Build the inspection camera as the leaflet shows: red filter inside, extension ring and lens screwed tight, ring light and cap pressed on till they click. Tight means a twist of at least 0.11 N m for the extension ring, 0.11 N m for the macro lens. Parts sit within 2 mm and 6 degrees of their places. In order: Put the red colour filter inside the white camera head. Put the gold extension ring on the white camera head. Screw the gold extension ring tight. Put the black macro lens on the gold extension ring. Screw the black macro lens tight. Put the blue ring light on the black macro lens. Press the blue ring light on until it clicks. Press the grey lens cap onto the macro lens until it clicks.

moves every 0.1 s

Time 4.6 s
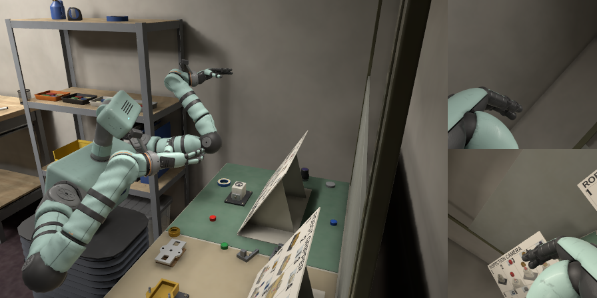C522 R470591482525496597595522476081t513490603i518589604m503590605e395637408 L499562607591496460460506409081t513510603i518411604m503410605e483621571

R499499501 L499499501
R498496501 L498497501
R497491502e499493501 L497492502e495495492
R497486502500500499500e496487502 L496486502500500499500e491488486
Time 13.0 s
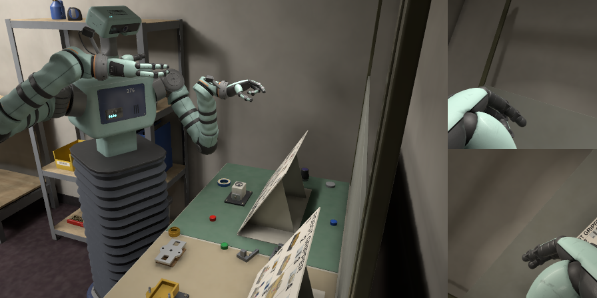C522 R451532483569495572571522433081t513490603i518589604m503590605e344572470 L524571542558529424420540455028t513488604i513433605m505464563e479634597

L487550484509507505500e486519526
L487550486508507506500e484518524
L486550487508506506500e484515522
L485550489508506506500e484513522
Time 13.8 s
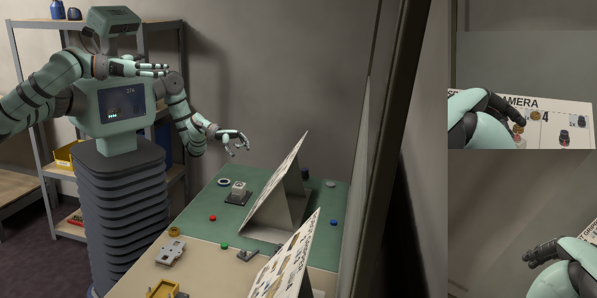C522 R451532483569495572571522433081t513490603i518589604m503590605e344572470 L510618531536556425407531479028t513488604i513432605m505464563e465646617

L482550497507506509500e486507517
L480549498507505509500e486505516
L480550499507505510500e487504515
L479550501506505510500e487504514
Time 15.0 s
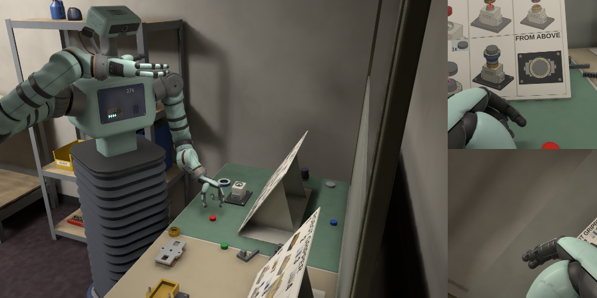C522 R451532483569495572571522433081t513490603i518589604m503590605e344572470 L488669532502578437400500497028t513488604i513432605m505464563e451650632

hold
hold
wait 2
L500497502
hold
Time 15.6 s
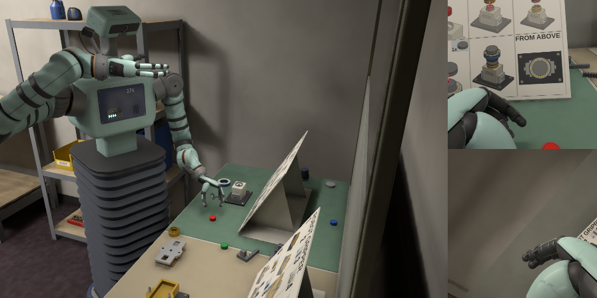C522 R451532483569495572571522433081t513490603i518589604m503590605e344572470 L488668533502578437400500497028t513488604i513432605m505464563e451650632

L500498502
hold
hold
L499503499t500498500i500501500
L498508496t500499500
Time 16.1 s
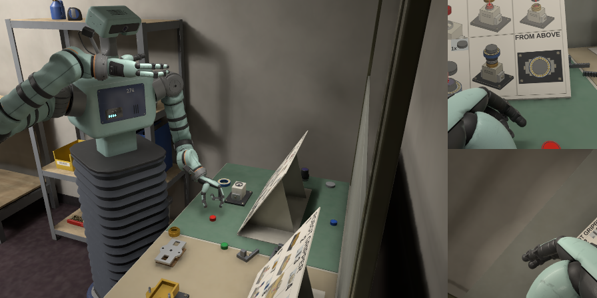C522 R451532483569495572571522433081t513490603i518589604m503590605e344572470 L488670532502578437400500497027t513488604i513433605m505464563e451650632

L498510494
L499511493t500497500i500503500e504500494
L500510493e505500494
L500509493t500493499i501507499m500500498e504500493
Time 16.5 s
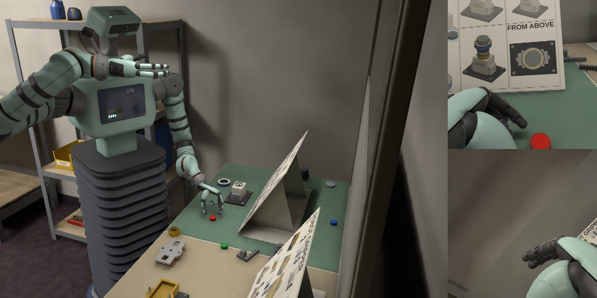C522 R451532483569495572571522433081t513490603i518589604m503590605e344572470 L487675529502578437400500497023t513485604i513436605m505464563e452650629

L500507494t499500500i500501500m500500499
L500505496t500496500i500505500
L500503498t500502501i500498501m500500501
L500501499
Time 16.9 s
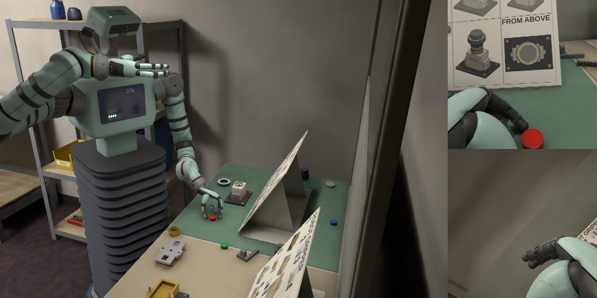C522 R451532483569495572571522433081t513490603i518589604m503590605e344572470 L487678526502578437400500497020t513483604i513438606m505464562e452650627

Li500498500
L500499500t500501500
Lt500496500i500504500
Lt500494500i500505500
Li500505500
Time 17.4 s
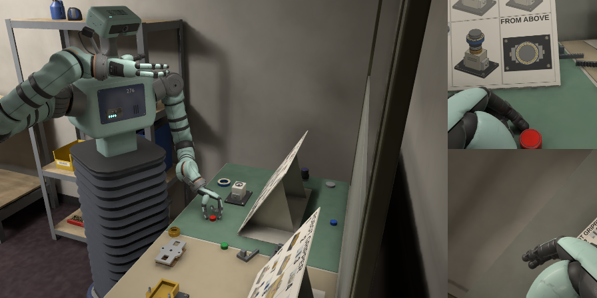C522 R451532483569495572571522433081t513490603i518589604m503590605e344572470 L487678526502578437400500497016t513480605i513440606m505464562e453650627

Lt500495500i500506500
Lt500497499i500503499
Lt500493498i500507498m500500498
Lt501489497i501511497m500500497
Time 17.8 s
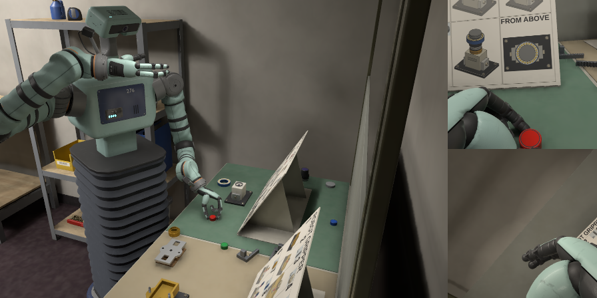C522 R451532483569495572571522433081t513490603i518589604m503590605e344572470 L487678526502578437400500497010t513477604i513444605m505463561e452650627

hold
L500497502m500500497
L500489503e505499500
L501480505500499500500m500500497e505499501
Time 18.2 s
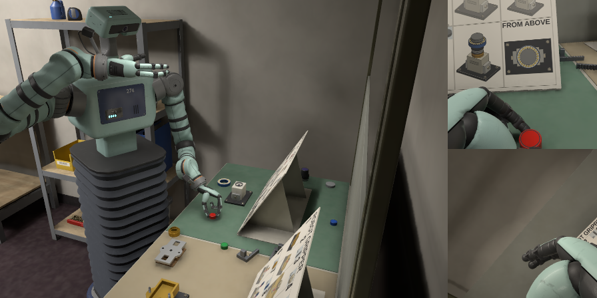C522 R451532483569495572571522433081t513490603i518589604m503590605e344572470 L488675527502578437400500497010t513477604i513445605m505463558e453650627

L505473513500498500500e501499505
L510470522500497500500e499499511
L516472532500495499500m500500498e498499519
L520477540500494499500e498498525
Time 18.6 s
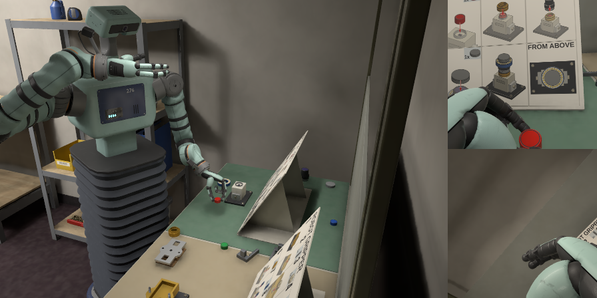C522 R451532483569495572571522433081t513490603i518589604m503590605e344572470 L493663538506578437400500491010t513477604i513445605m505463555e453650632

L522481544500493500500e499497529
L522485546500493500500m500499498e499495530
L522489546500493500500e499493532
L522492545500494500500e499491533
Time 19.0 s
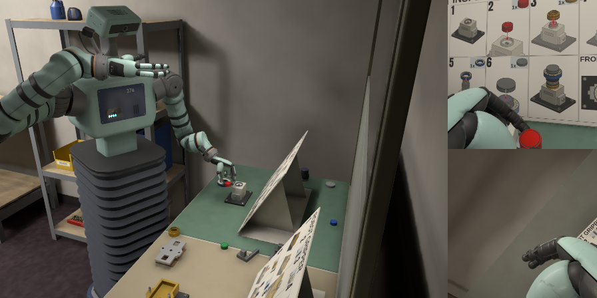C522 R452532483569495572571522433081t513490603i518589604m503590605e344572470 L503657557512578438402500481010t513477604i513445605m505462553e453647646

L520495542500495499500e500490532
L517498536500496499500e501489529
L514500528500497500500e501490523
L510501521500498500500e500491517
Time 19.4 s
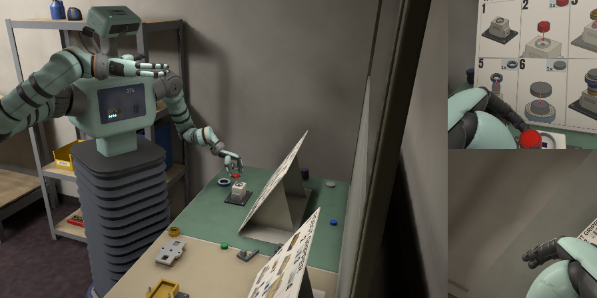C522 R452532483569495572571522433081t513490603i518589604m503590605e344572470 L510657572515577438403500477010t513477604i513445605m505462553e453643659

L505500512e500495509
L501499504e500499502
Le500501499
hold
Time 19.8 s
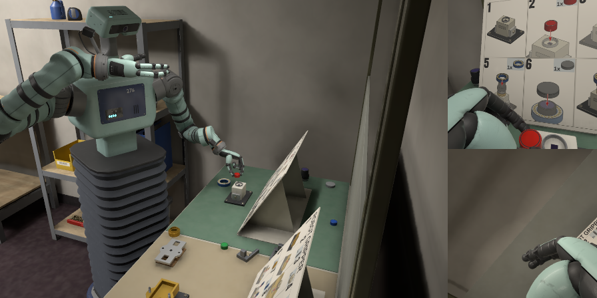C522 R452532483569495572571522433081t513490603i518589604m503590605e344572470 L511657573515578439403500476010t513477604i513445605m505462553e453641662

hold
hold
L501501494
L503503488
L503504486
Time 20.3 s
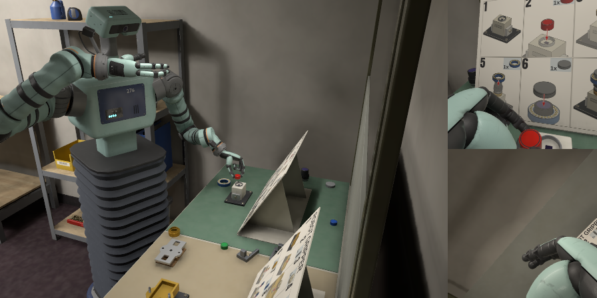C522 R452532483569495572571522433081t513490603i518589604m503590605e344572470 L512658571515577439403500476010t513477604i513445605m505462553e453643659

L503504487
L502504491
L501503495
L500502498e503500498
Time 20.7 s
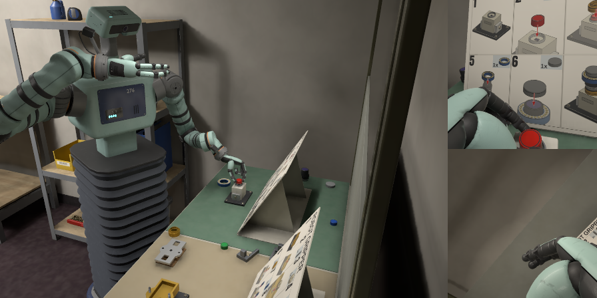C522 R452532483569495572571522433081t513490603i518589604m503590605e344572470 L513661566515578439403500476010t513477604i513445605m505462553e455644654

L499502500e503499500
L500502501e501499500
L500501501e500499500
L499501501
